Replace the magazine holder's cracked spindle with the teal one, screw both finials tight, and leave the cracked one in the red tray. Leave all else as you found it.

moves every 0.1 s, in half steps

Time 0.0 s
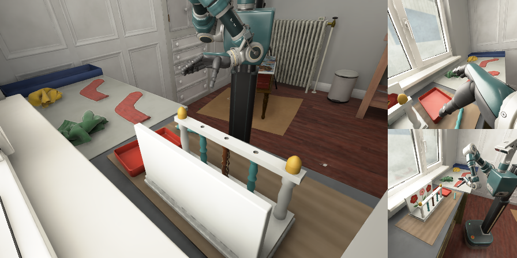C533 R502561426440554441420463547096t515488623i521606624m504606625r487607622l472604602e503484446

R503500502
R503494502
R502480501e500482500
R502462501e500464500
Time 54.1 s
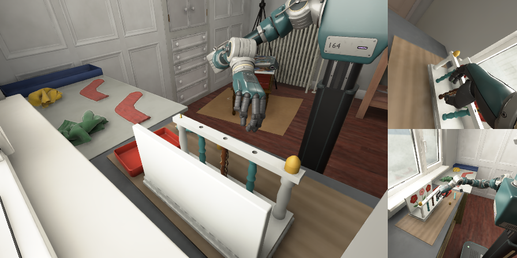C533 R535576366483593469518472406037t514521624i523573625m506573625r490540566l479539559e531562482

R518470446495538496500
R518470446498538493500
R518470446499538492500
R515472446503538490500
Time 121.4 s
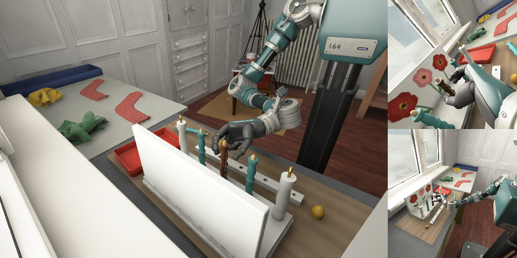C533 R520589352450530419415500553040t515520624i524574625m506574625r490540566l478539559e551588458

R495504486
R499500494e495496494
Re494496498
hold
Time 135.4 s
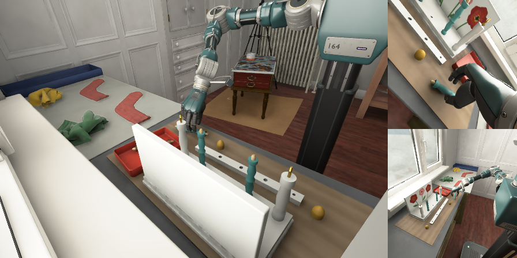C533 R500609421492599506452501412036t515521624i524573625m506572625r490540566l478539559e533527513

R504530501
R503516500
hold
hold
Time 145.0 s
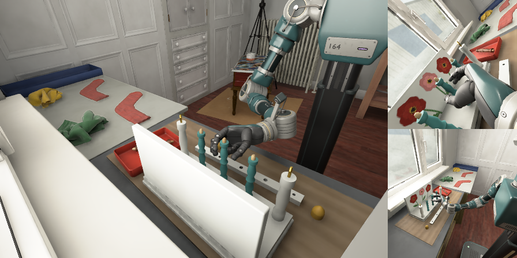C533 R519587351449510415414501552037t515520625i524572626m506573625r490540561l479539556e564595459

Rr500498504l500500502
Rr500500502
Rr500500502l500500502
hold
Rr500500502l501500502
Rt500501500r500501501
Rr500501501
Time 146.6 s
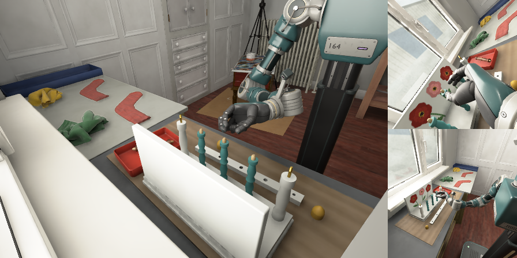C533 R524572360449511415414500551019t515529625i524561625m506566625r490540566l479539559e563595465

R499456494523484502500t500505500i500495500m500495500e462480504
R497476498529480504500t500505500i500496500m500495500e455474516
R498484499532478504500t500506500i500495500m500495500
R500488497532478504500t500506500i500495500m500495500
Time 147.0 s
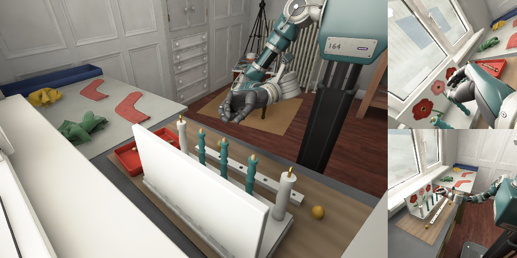C533 R524566359460526412408489539007t515535625i524555625m506559626r490540566l479539559e555590466

R499492494532476504500t500506500i500495500m500495500
R499492494532476504500t500506500m500495500
R499492494532478504500m500494500
R499492494532478504500t500506498i499497499m500498499
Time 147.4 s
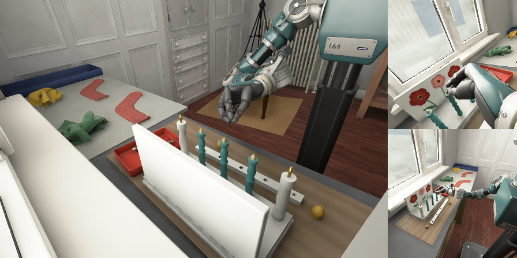C533 R524566359471543414404481522000t515541625i524551626m506554626r490540566l479539559e546583469

R499492494532478504500t501513495i498494498m500495497r500500498l500500498e452456504
R499492494532478504500t501513495r500500497
R498494493533478503500t501506498i499496499m500498499r500500497l501500497
R499494492533476503500t501504499i500497499m500499500r500500497
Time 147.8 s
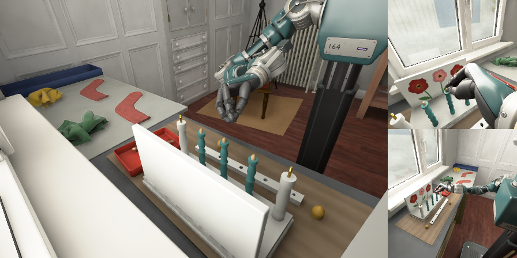C533 R523565358484563424403475499000t515544624i524551626m506552625r490540563l479539557e537575469

R500494493532476504500t501504499r500500497l501500498
R500494493532478504500t501503499i499498499r500501498l500501498
R500494493532478504500t501504499m500499500r500501500l500501500
R499494492532478504500r500501501l500500501
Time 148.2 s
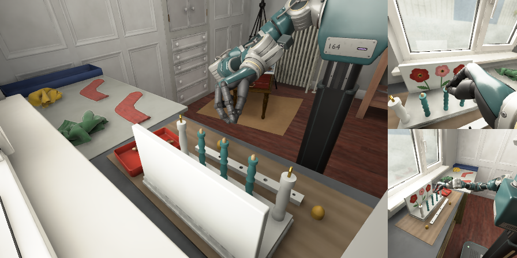C533 R523565357493579439406474478000t514542625i523549625m506552625r490541561l479540555e531567466

R499496492533478503500t501504499i501501500r500500502
R502496491533478503500m500500499l500500501
R502496491532476504500t500504498l500500501
R500498490532478504500t500503498r500500501l500500501e480462473
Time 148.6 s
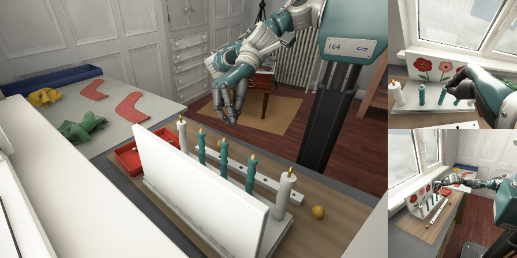C533 R522565356499591458412479457000t514542625i524549625m506552625r490540563l479540557e526560461

R500498490532478504500t500504498m500499500
R500498490532478504500t501505499i500501500
R500500490532478501500t501505499r500500499l500500499
R500500487530478503500r500501498
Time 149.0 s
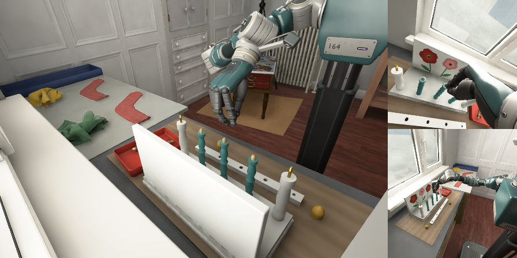C533 R521566355501598480420489441000t514542625i524548625m506552625r490540563l478540557e523553454

R500504487532478504500t501504498
R496508485528482503500l501500500
R494512485520486503500r500500501
R494508491t501505499m500499499r500499500
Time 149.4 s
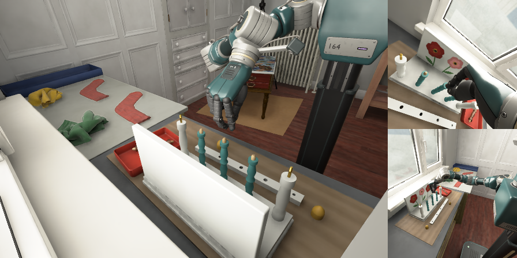C533 R520567353500600498428499430000t514541624i523548625m506552625r490541562l479540556e523549447

Rr500500499l500500499
R502498501500500500500
hold
Rt500504498
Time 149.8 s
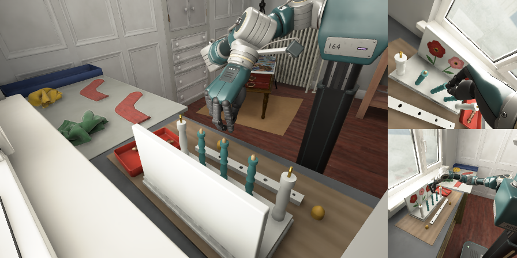C533 R519568352500600501430501429000t514542624i523548625m506552625r490541561l479540556e523549446

hold
hold
Rt501505499
R500504497
R495512494500502500500
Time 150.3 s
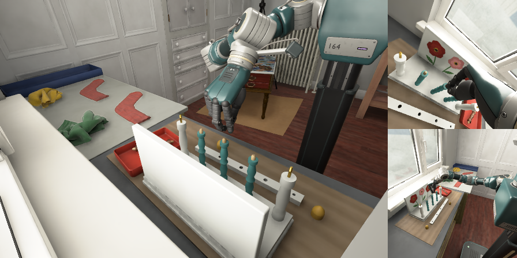C533 R519569352500600501430501429000t514542624i523548625m506552625r490541561l479540556e523549446

R493520492500504500500i501502500
R496522495
R501522498t500504498
R502520501
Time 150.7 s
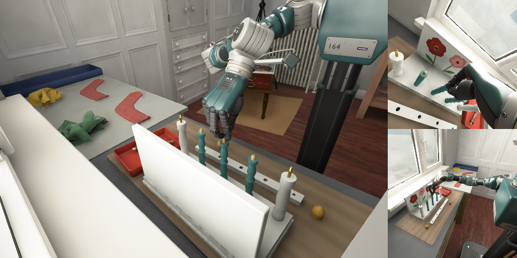C533 R518573351500600501429501430000t514542624i524548625m506552625r490541561l479540556e523551446

R502518501
R502516501
R502516501
R503522502
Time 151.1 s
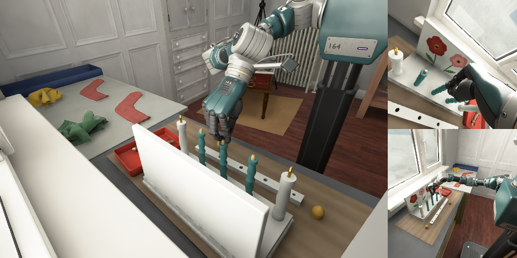C533 R518575351500600500429500430000t514541624i524547625m506551624r490541561l479540556e524552447

R503526502
R503526502
R502522501
Rl500500499
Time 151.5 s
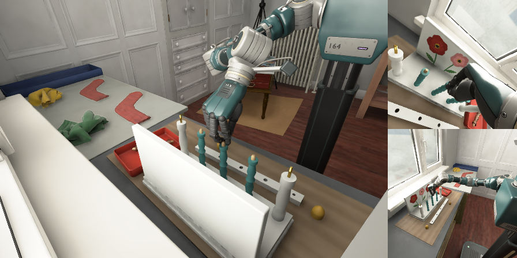C533 R518577351499600499429499430000t513540624i523546624m506550624r490541561l479540555e524553448

R503522502
hold
Rm500501501
R502522504
hold
R502516504
R503504502
R503492502
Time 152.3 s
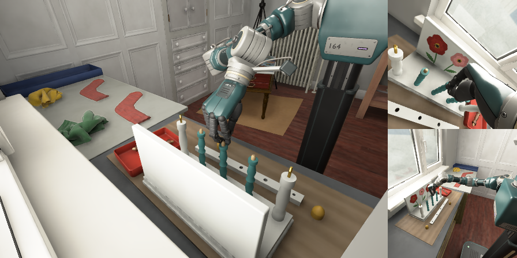C533 R518576351500600500429500430000t513541624i523547624m506551624r490541561l478540555e524553448

R503478502
R504466501
R506458502e492478494
R504466501e494480495
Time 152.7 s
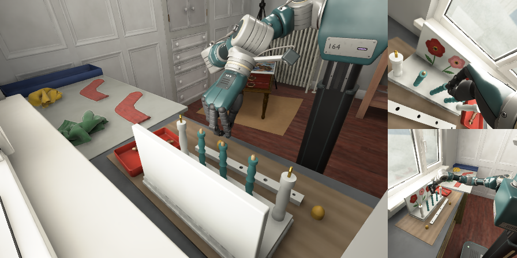C533 R518570351500600501429500430000t513541624i524548625m506552625r490541561l478540555e523550446

R503482500
hold
hold
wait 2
R501508498
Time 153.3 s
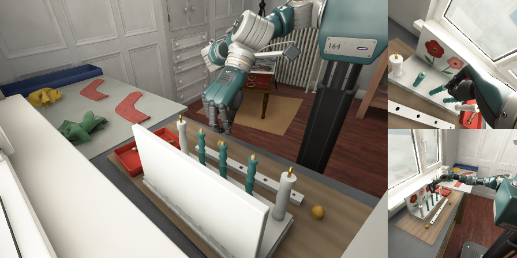C533 R518569351500600501429501430000t513541624i524548625m506552625r490541561l478540555e523549446

R501520496
R501526496
R502526497
R504524501
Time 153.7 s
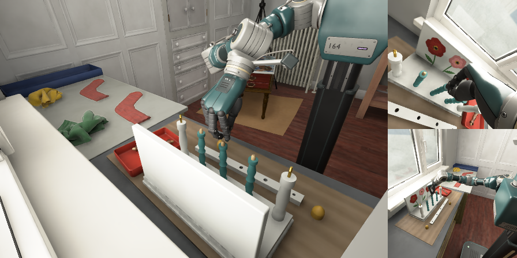C533 R517574350500600501429501430000t513541624i524548625m506552625r490541561l478540555e523551446

R506520502
R505516504
R505516504
R505518504
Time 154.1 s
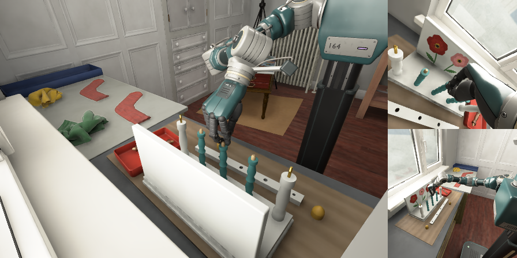C533 R518576351500600500429500430000t513541624i524547625m506551624r490541561l478540555e524553448

R505522504
hold
R502522504
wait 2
R502510504
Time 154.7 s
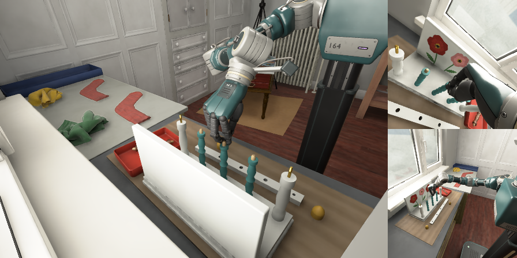C533 R518577351499600499429499430000t513540624i523546624m506550624r490541561l478540555e524553448

R502498504
R502484501
R503472500
R504460501
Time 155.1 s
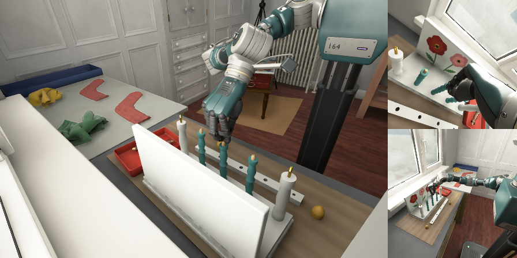C533 R518574351500600501429501430000t513541624i524547625m506552625r490541561l478540555e524552447

R506460502
R504472501
hold
hold
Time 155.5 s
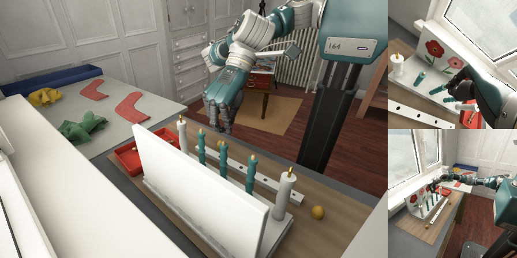C533 R518569351500600501429501430000t513541624i524548625m506552625r490541561l478540555e523550446

hold
hold
R521500518t501502499i502506501m500502500l501500501
R541506536t500491501i503514503m500511501r500500502l501500502e496506532
R553528550t500479501i503523502m500519501l500500502
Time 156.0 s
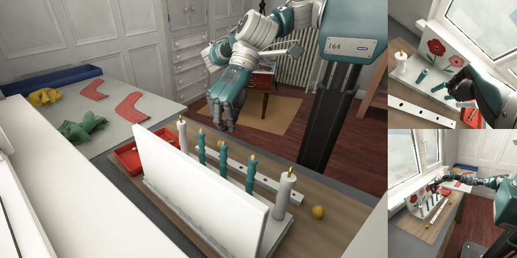C533 R522569355500600501429500430000t514540624i524551626m506555625r490541561l479540556e523550449

R556554552500496500500t500476500i502525500m500521500
R547580543500494500500i500518499m500514500r499500502l500500502
R536594532500494500500t501493500i498510499
R524602521t501498500i498503499r500500502l500500502
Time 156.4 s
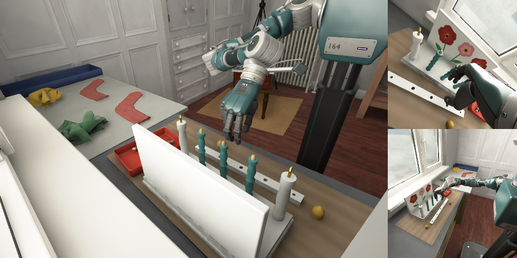C533 R531584364500600500431500428043t514517624i526576627m506575625r490541564l479540558e525557459

R515598514500498500500e516530535
R508582506r500499501
R503558502t501501500i499500500r500499501
R502530501
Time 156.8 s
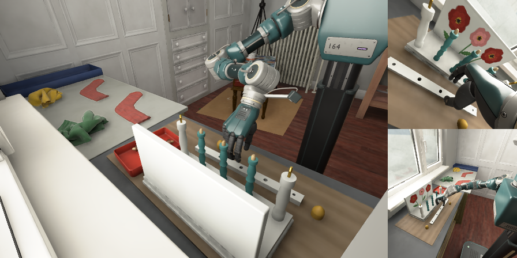C533 R533600366500600501432501427044t514517624i524576625m506576625r490541565l478540559e528563464

R502510501
hold
R503498500502500501500
Rl501499501
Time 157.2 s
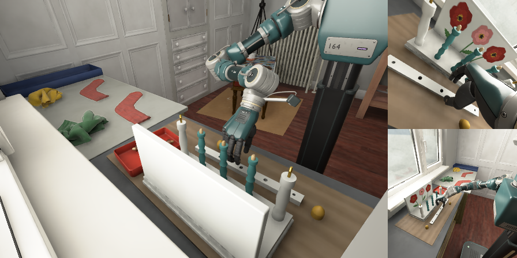C533 R532603366500600501432501427043t515518624i523576626m506576625r490540566l478540559e528564465

hold
hold
R503518500
R504536498
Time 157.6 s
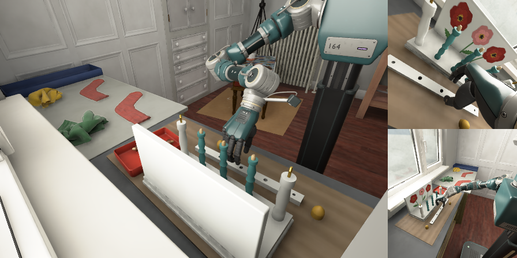C533 R532604366500600501432501427043t515518624i523576626m506576625r490540566l479539560e529564464

R504546498498500499500
R503542500
R503538500
R503530500
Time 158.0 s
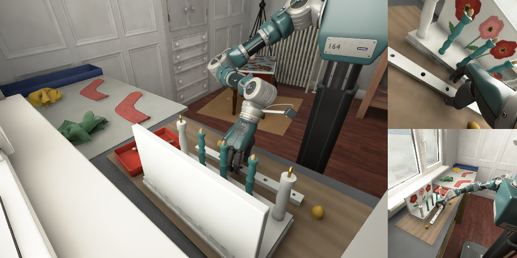C533 R533613366501600500432501427043t515518624i523576626m506576625r490540566l479539560e531567466

R503518500
hold
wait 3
Ri500499500m500499500
Rt500505499i500497499m500497499r500500499l500500499
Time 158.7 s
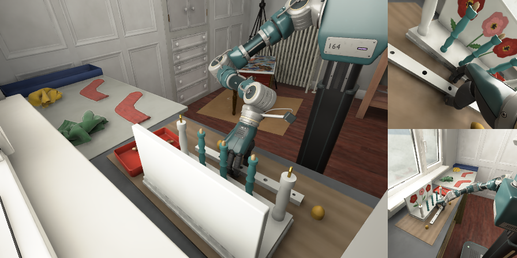C533 R533615365501600500432501427042t515518624i523576626m506575625r490540566l479539560e531568466

Rt500502500i500497500m500498500r499500500
Rt500504500i500495500m500495500r500500501
Rr500500501
Rt500503501i500495500m500495500
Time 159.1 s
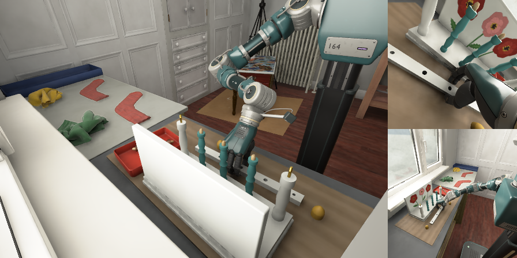C533 R533615365501600500432501427034t515522624i523571625m506571625r490540566l479539559e531568466

Rt500503500i500495500m500495500
Rt500504500i500495500m500495500
Rt499500500i500495500m500495500l500500501
Rt500499500i500495500m500495500
